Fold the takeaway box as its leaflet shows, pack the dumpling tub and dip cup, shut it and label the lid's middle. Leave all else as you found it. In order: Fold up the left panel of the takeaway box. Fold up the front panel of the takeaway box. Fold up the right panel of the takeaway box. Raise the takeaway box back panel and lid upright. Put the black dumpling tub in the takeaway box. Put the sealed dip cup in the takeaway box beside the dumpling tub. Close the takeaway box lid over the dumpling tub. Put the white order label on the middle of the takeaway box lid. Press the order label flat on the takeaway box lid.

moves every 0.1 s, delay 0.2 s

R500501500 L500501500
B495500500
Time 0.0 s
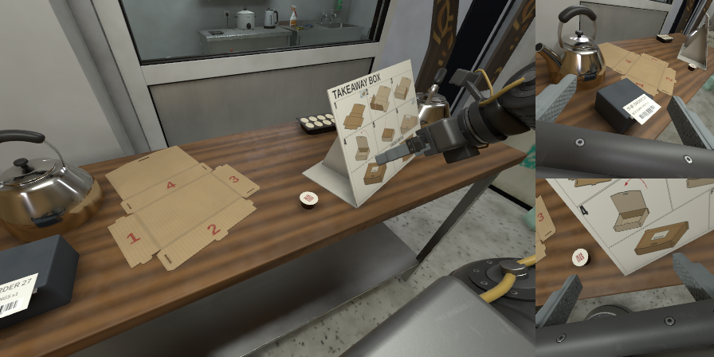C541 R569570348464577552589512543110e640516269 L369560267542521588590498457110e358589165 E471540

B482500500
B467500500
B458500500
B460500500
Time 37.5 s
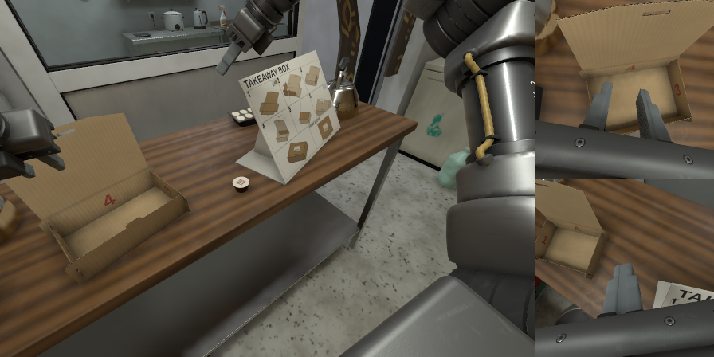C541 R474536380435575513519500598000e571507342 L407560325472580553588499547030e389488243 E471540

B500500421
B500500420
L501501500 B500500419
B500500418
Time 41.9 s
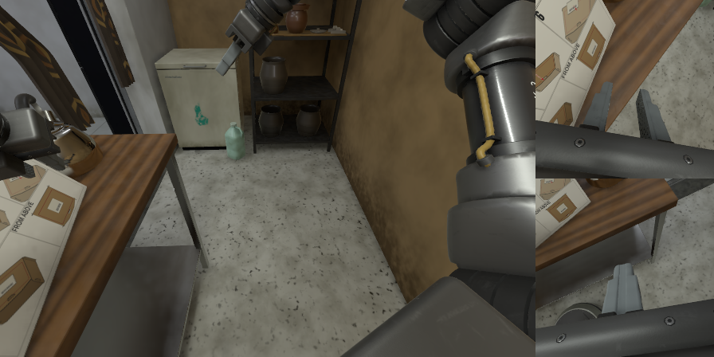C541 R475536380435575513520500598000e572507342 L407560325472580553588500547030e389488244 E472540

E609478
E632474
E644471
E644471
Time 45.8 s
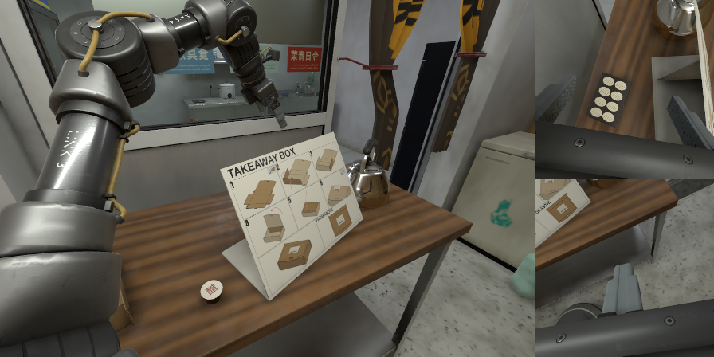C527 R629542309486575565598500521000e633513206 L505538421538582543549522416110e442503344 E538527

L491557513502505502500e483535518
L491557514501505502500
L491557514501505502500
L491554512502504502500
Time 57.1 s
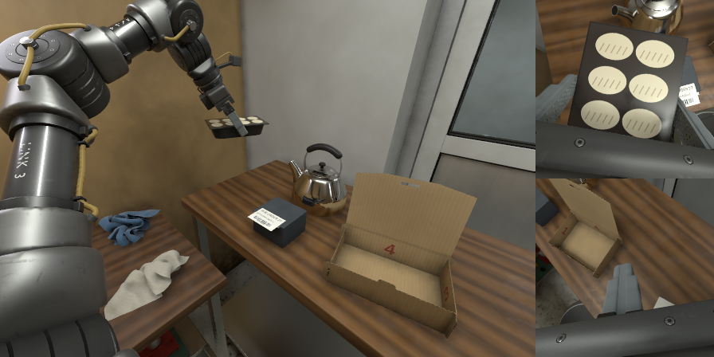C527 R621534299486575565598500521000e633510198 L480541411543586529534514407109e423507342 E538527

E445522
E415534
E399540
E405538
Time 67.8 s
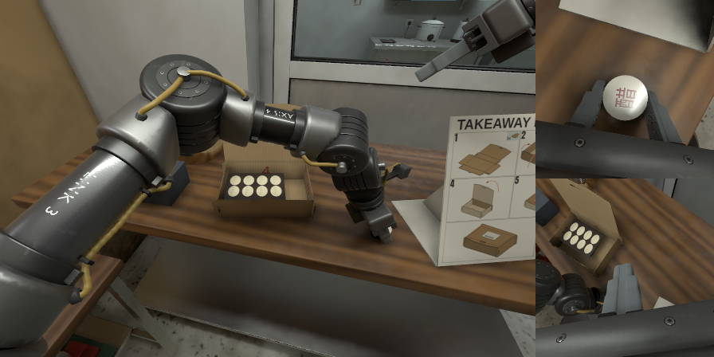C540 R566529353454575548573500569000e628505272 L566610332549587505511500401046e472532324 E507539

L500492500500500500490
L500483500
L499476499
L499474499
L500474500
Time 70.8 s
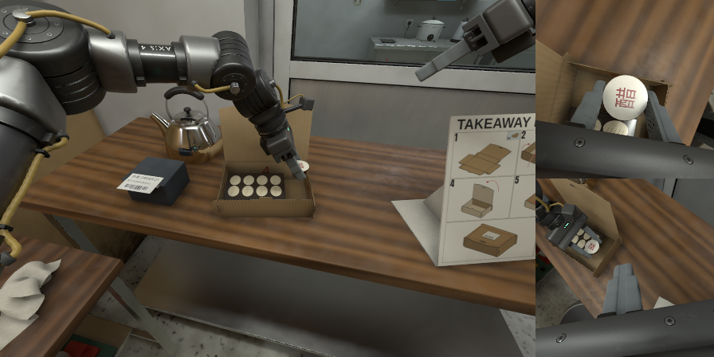C540 R566529353454575548573500569000e628505272 L521587361550587500500500400046e432518327 E507539

L500530499
L500535499
L500537499
L499531500e501515505
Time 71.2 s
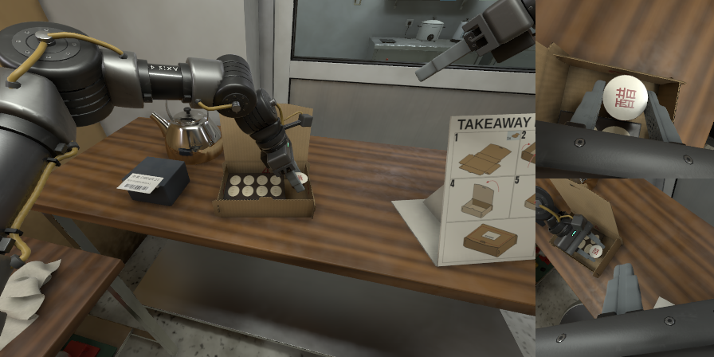C540 R566529353454575548573500569000e628505272 L521598360550587499499500400046e432523329 E507539

L499521500e501510503
L500510500e500504501
L500505499e499501500
hold
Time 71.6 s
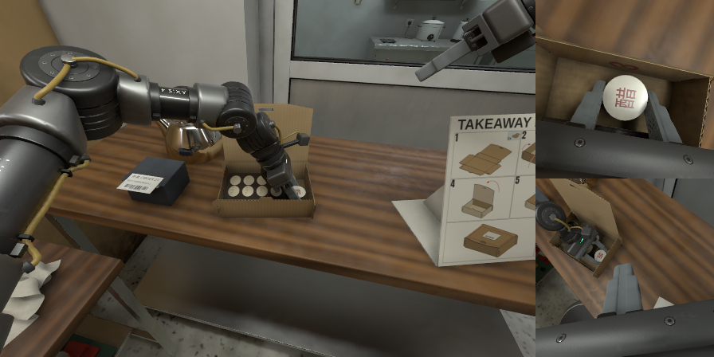C540 R566529353454575548573500569000e628505272 L521609360550587499499500400046e432530332 E507539

hold
hold
L500501500500500500516
hold
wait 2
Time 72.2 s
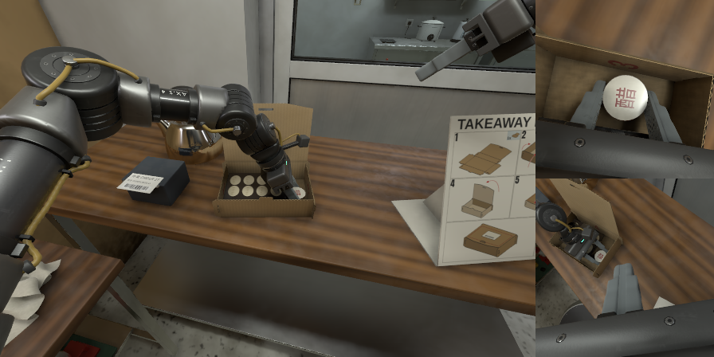C540 R566529353454575548573500569000e628505272 L521609360550587499499500400046e432531332 E507539

hold
hold
R493502502500501500500 L500494500
R482505505500503500500 L500481500
R469508508500505500500 L499467499
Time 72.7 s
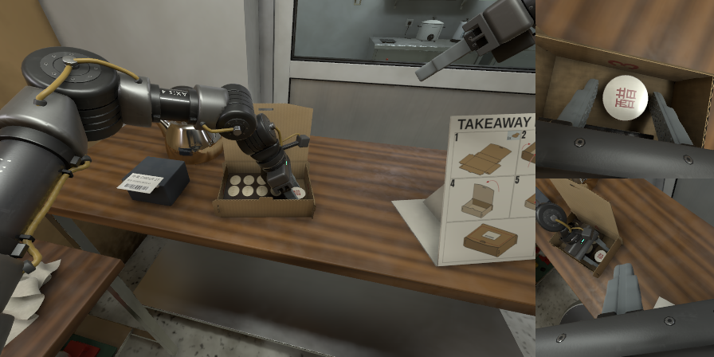C540 R566529353454575548573500569000e628505272 L521609360550587499499500400062e432531332 E507539

R459510511500506500500 L498457498
R452511513500507500500 L491459493496497498500
R448512514499508499500 L480470484492492494500
R446512515499508499500 L471485478488488492464
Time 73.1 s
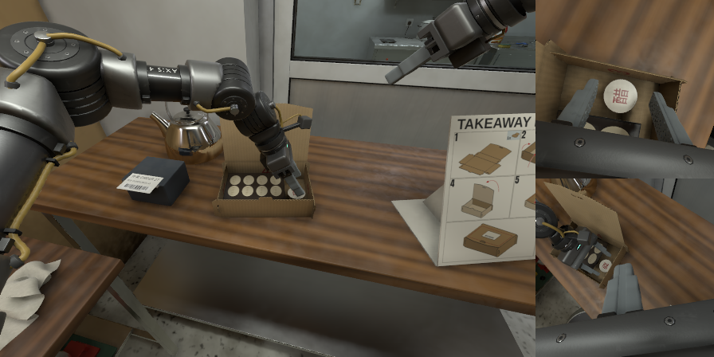C540 R552532357458575551578500563000e622504278 L521595360550587499499500400062e431523329 E507539

R443513515500508500500 L467493475487487491500
R444513515500508500500e452492522 L466498475486487491500
R447513515500508500500 L468499475486487492500
R448512516500509500500 L468498476487487492500
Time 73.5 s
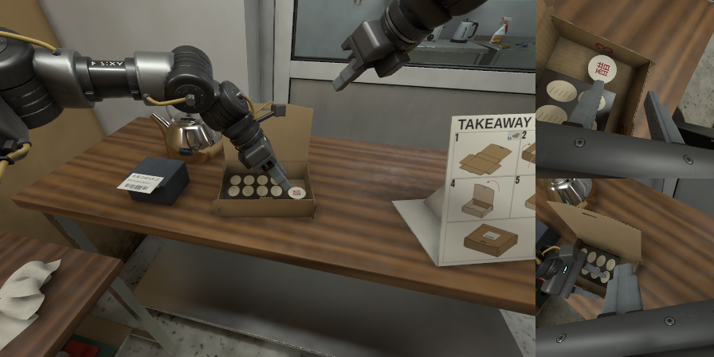C540 R531537363465576555584500554000e606501289 L509588351560580495515483403043e414524327 E507539

R448513517500509500500 L467499479487487491500e450518481
R453513523500509500500 L464499482487487491500
R466512532500508499500 L463499484486488491500
R482511538500508499500 L464498486486488491500
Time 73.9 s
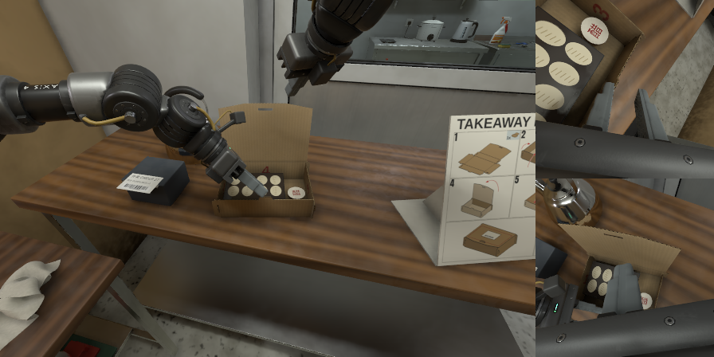C540 R509542371472576558590501543000e583499297 L495587342570571494529463412026e391531321 E507539

R494508537501507500500 L465498488487487492500
R501505527 L464498490487487492500
R503502513 L462497491487487491500
L461497493487488491500
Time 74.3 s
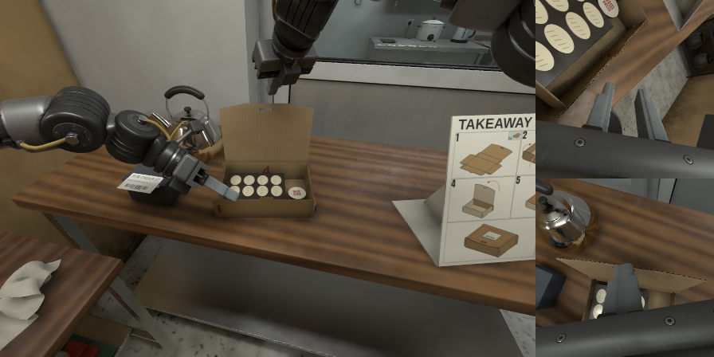C540 R502546383478577560594500534000e563502302 L482586337578562494538446425026e373540309 E507539

L461497494487488492500
R501500500500501500500 L460498495487487492500e472513457
L460498496487487492500e474511456
L460498496487487491500
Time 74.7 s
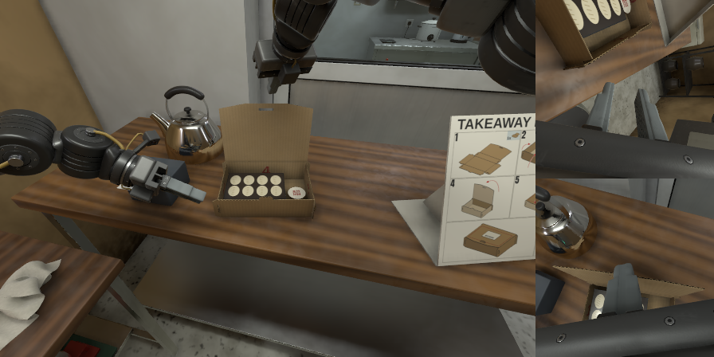C540 R502546387478576561594500533000e561504303 L464584334586550500542427447026e357548293 E507539

L461498497487487491500
L461498499487487492500
L461498501487488492500
L461498503487488492500
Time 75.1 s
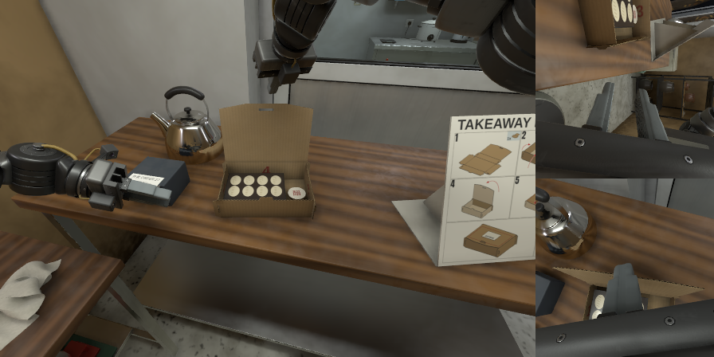C540 R502546387479577561594500533000e561504303 L450583333591541507541415467026e347553275 E507539

L461498505487487491500
L462498508487487491500
L463499511487487492500
L464499514487487492500
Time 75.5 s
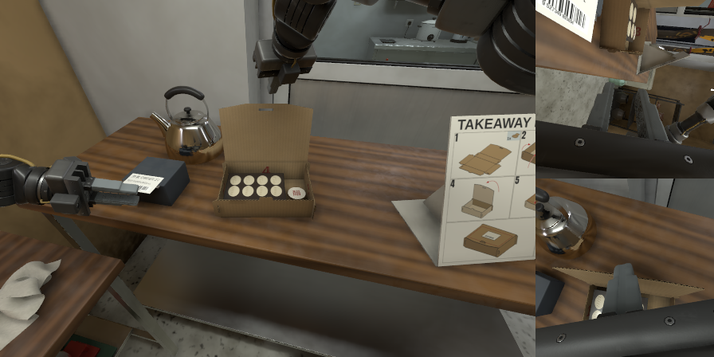C540 R502546387479577561594500533000e561504303 L431582334593531518533406493026e343557260 E507539

L464498517487487492500
L465499518487487492500
L467499520488488492500
L472499519490489493500
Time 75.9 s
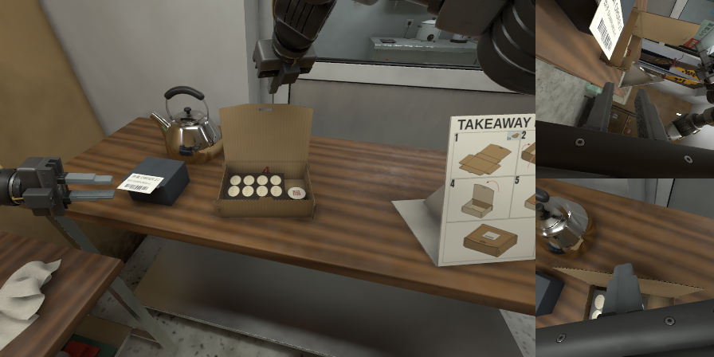C540 R502546387479577561594500533000e561504303 L416581341592525530521404516026e341558252 E507539

L477499517492491494500
L485500512494494496500
L494501505497497498500
L499501501e501504500
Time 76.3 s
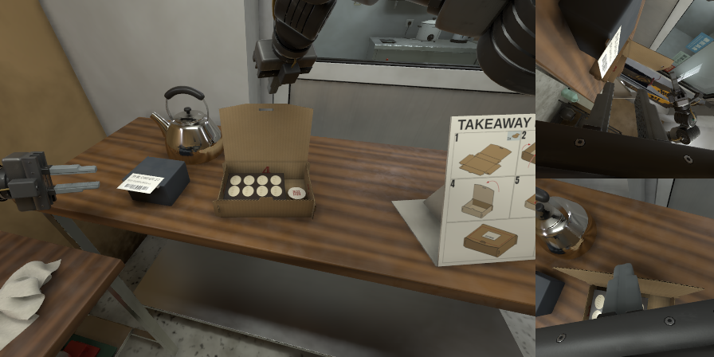C540 R502546387479577561594500533000e561504303 L405580348589522540509406532026e341558251 E507539

hold
hold
hold
hold
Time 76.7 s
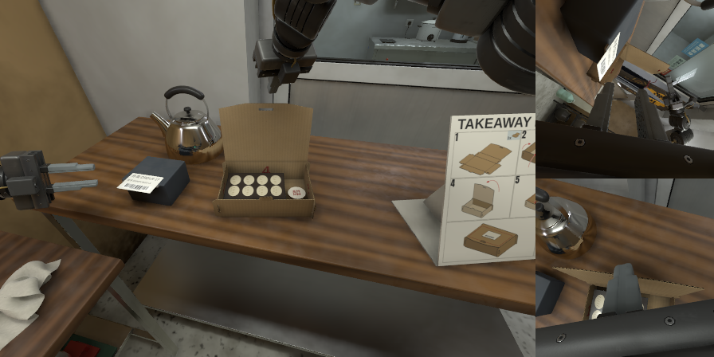C540 R502546387479577561594500533000e561503303 L404580349589521541507406533026e341559251 E507539

hold
R500502500
R500502501 L501500500
hold
L501501500
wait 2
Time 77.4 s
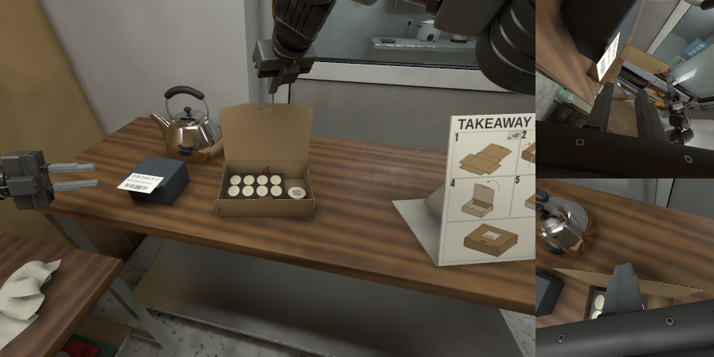C540 R502546387479577561594500533000e561504303 L404580349589521541507406533026e341559251 E507539

R500513520500499500500
R501525537
R500533531
R500531510
R500523488
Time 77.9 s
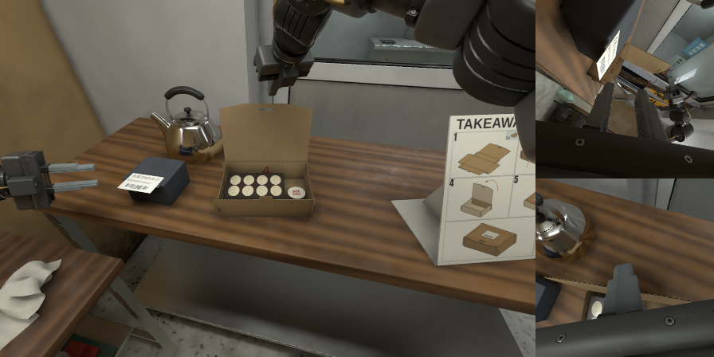C540 R502549392479577561594500533000e556508306 L404580349589521541507406533026e341559252 E507539

R501513475
R501505467
R500502465
R500503463
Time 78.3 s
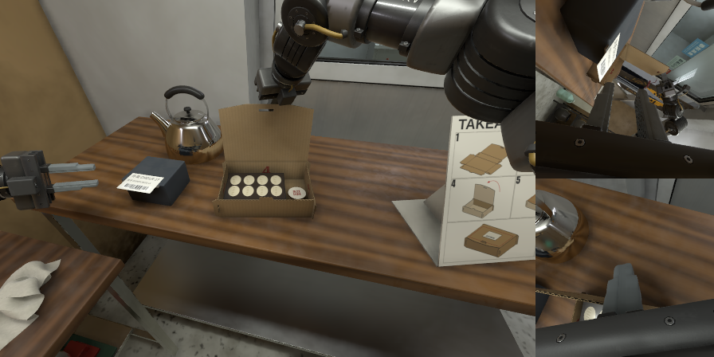C540 R502560393478576561594500534000e561512308 L404580349589521541507406533026e341559251 E507539

R500506460e519489493
R500511458
R500516459
R500521463
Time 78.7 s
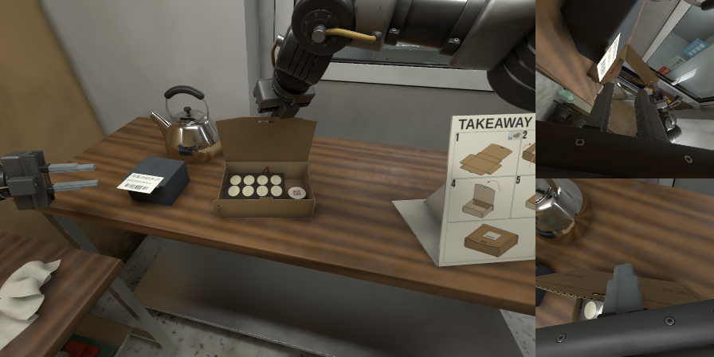C540 R502561377478576561594500533000e571509306 L404580349589521541507406533026e341559251 E507539

R500526466
R500532470
R500535473
R500538478
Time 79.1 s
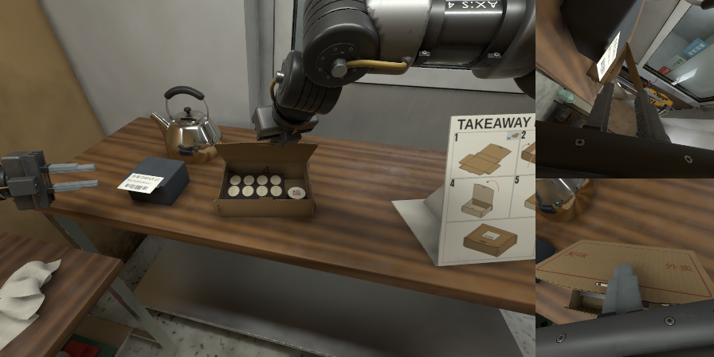C540 R502569362478576561594500533000e576509306 L404580349589521541507406533026e341559251 E507539

R500539483
R500535489
R500529494
R500522497
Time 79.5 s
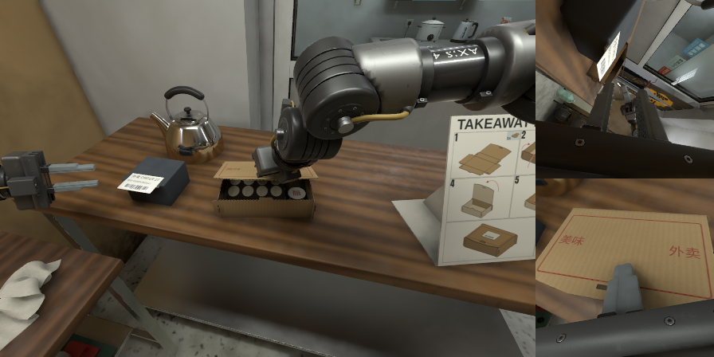C540 R502583353478576561594500534000e575515309 L404580349589521541507406533026e341559251 E507539

R501518498
R500511499e498503501
R500511499
hold
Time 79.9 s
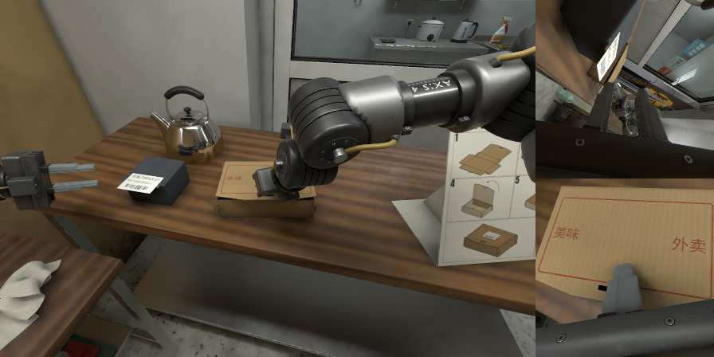C540 R502592351478576561594500533000e574520311 L404580349589521541507406533026e341559251 E507539

hold
hold
hold
R500510499
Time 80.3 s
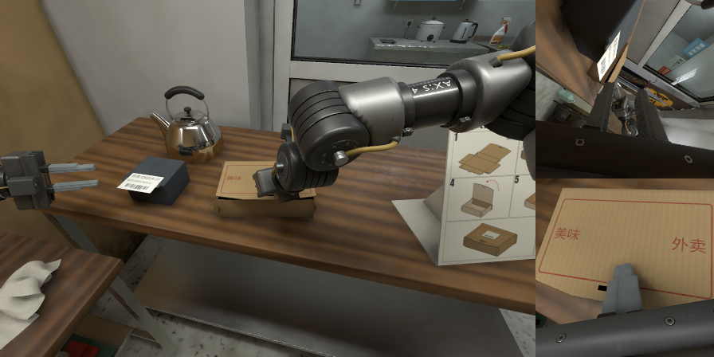C540 R502591352478575563594500533000e574519311 L404580349589521541507406533026e341559252 E507539

R500508498
R500507497
R500507496
R500507495
R500508494
R500508494
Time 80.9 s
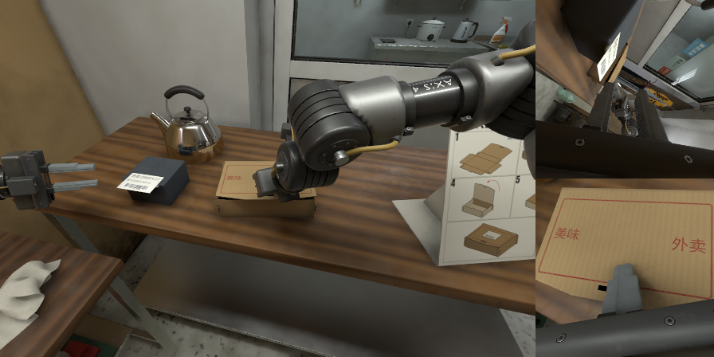C540 R502591351478575562594500533000e574519311 L404580349589521541507406533026e341559251 E507539

R500509495
R500511497
R500512498
R500513498
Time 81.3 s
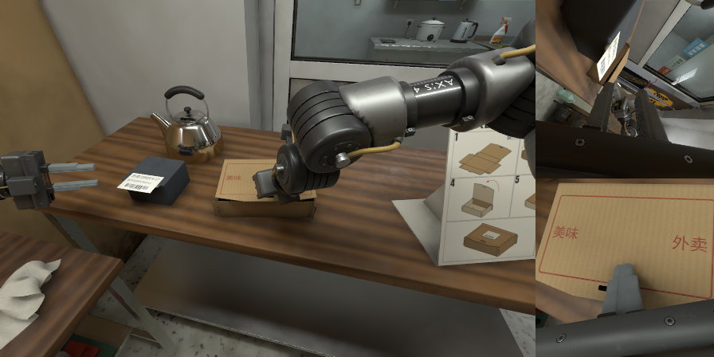C540 R502591350478575563594500533000e574518311 L404580349589521541507406533026e341559251 E507539

R500513499
hold
hold
hold
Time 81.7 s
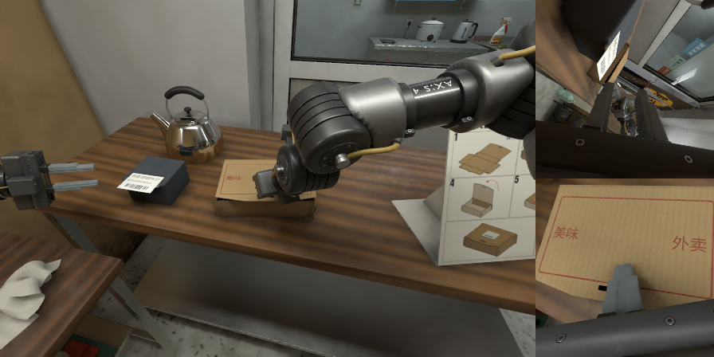C540 R502591350478574563594500533000e574519311 L404580349589521541507406533026e341559251 E507539

hold
R500508498
R500504499
R500501499
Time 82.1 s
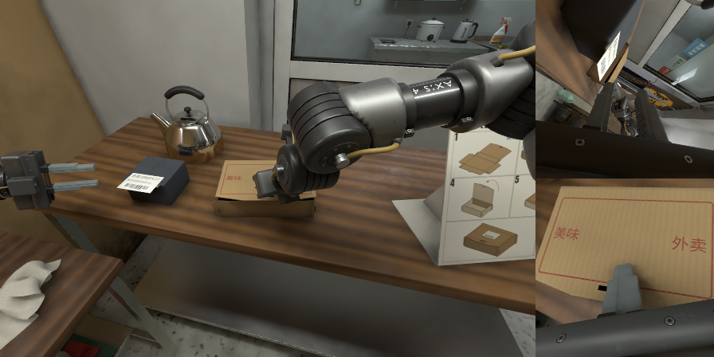C540 R502591351478574563594500533000e574519311 L404580349589521541507406533026e341559251 E507539

R500498499
hold
hold
R501500500
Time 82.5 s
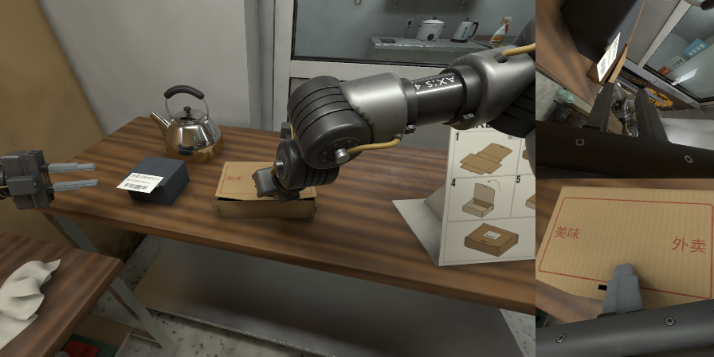C540 R502591350478576561594500534000e574518310 L404580349589521541507406533026e341559251 E507539

hold
hold
R500504500
R500506499
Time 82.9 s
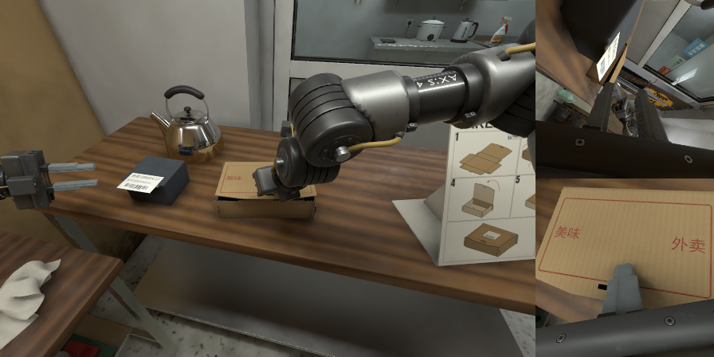C540 R502590350478576561594500534000e574518310 L404580349589521541507406533026e341559251 E507539

hold
R500503499
R500503498
R500503497
R500503496
